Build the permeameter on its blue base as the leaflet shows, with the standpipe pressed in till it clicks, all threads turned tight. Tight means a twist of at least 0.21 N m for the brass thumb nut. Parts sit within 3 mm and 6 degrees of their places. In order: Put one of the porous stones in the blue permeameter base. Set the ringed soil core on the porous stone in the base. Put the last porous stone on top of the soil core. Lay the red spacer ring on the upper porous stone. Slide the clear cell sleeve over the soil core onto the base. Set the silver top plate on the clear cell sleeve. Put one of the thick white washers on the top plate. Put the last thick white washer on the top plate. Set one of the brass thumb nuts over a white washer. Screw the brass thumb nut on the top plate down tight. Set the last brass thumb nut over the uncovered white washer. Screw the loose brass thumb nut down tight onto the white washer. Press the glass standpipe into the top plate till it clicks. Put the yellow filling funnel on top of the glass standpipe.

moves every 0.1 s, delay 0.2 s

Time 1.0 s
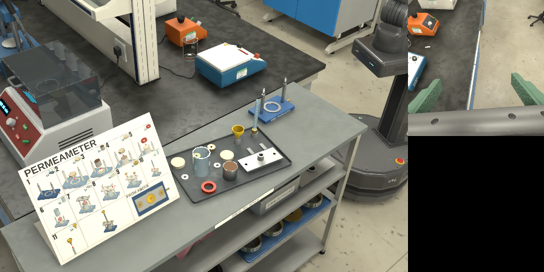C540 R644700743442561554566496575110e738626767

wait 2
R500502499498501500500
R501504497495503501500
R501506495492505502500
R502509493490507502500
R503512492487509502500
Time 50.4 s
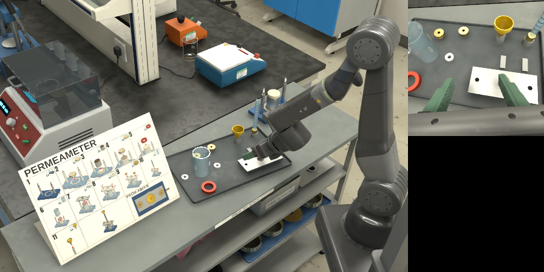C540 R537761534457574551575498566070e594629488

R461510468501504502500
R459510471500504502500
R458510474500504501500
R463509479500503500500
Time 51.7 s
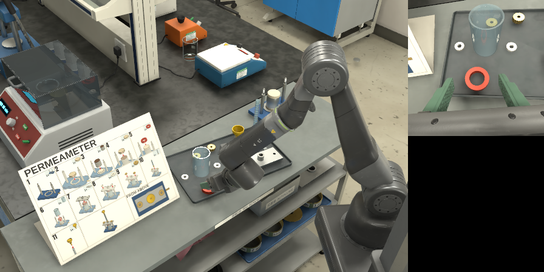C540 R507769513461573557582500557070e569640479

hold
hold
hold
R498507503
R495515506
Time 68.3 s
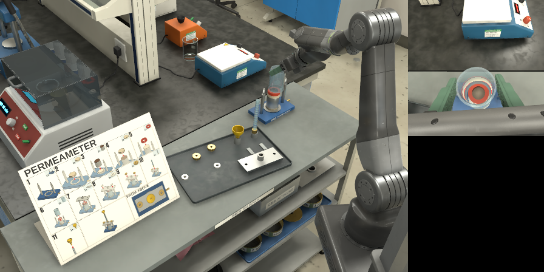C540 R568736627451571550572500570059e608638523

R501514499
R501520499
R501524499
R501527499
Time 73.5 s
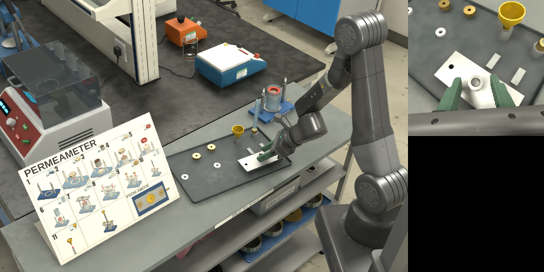C540 R550775550438575524536500593044e598639521

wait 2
R501499499500500500460
R501499499500500500460
R501499499500500500460
hold
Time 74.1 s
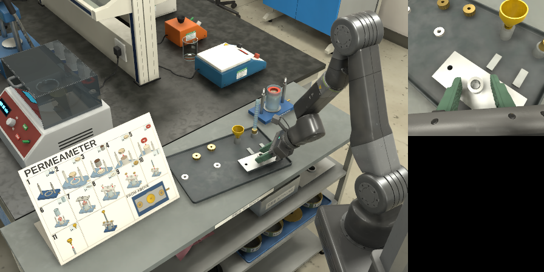C540 R549776550438574524536500593044e598639522

hold
R500500500501500500476
R500498500
R500490500500500500500
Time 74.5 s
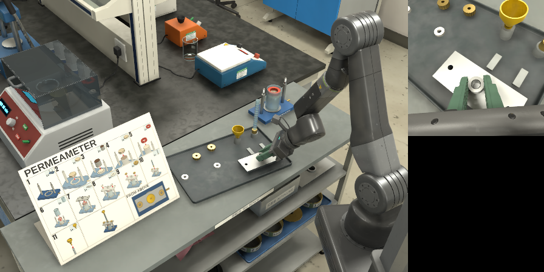C540 R549776550438574524536500593023e598639522

R502480501
R511472510500499500500
R521469520500498500500
R528470528500497500500
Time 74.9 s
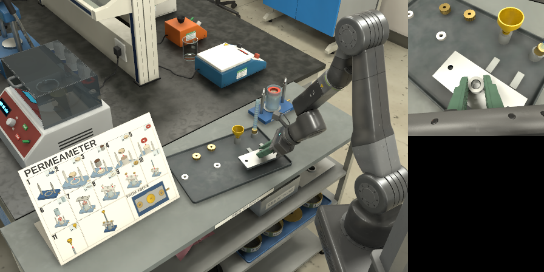C540 R551769552438575524535500594023e601635514

R530472532501497500500
R531474533501498500500
R532474533500498500500
R532473533500497500500
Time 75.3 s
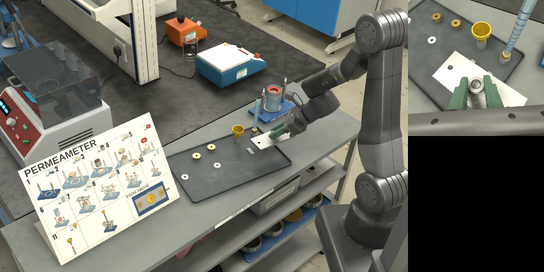C540 R563757565437575521531500595023e611631508

R531474534500497500500
R528476536501497500500
R526478539501497501500
R522481542500497501500
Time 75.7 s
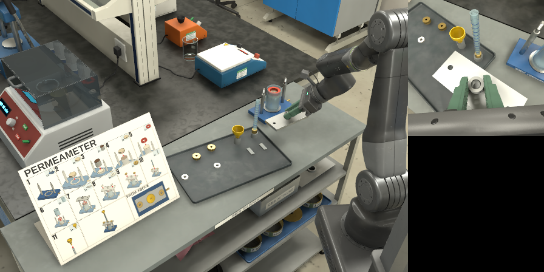C540 R576747580436575518527500596023e617630509

R519485545500497500500
R514489548501497500500
R511492549501497500500
R507495549500498500500
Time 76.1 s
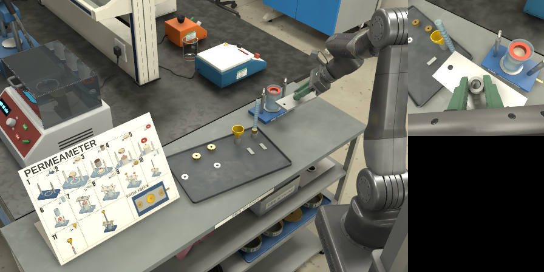C540 R584740600435575515522500598023e620635520

R504497546500498500500
R503498536501498500500
R502498524501499501500
R501498511
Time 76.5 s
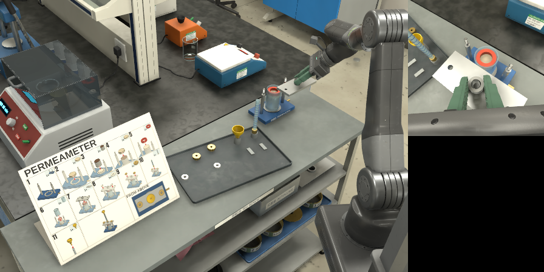C540 R587740619435575512518501598023e620643534

hold
R500498499
hold
hold
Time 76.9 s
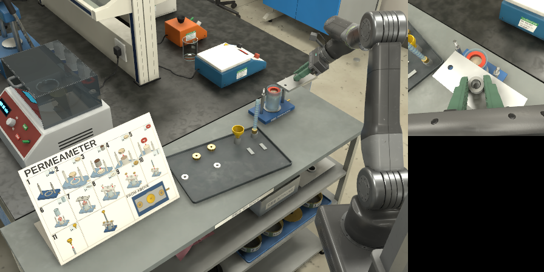C540 R587739622434574512518500598023e620645536

hold
hold
R500498498
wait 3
R491499501
R480499502
R472499504
R469499505
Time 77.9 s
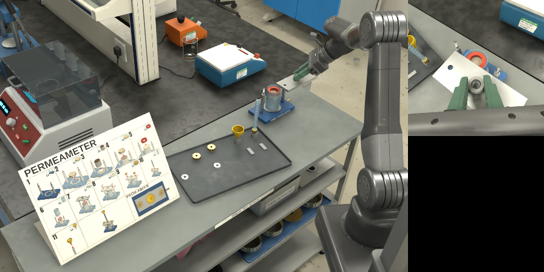C540 R584739623434574512518500598023e618645536

R468501505
R471503503
R482506502
R493510500
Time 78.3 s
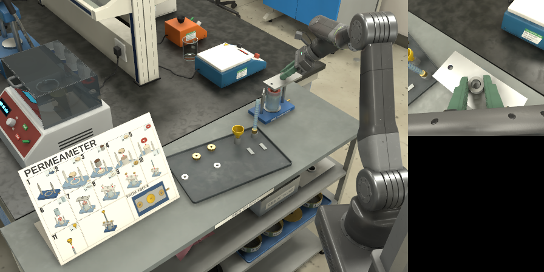C540 R571740625434575512518500598023e612647538

R500512499
R501510499
R502512499
R502517499
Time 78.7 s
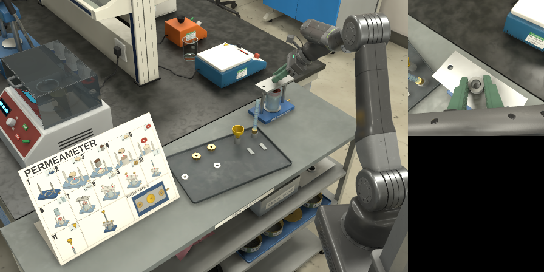C540 R567744626434574513518500598023e611648540

R501521499
R501522499
hold
hold
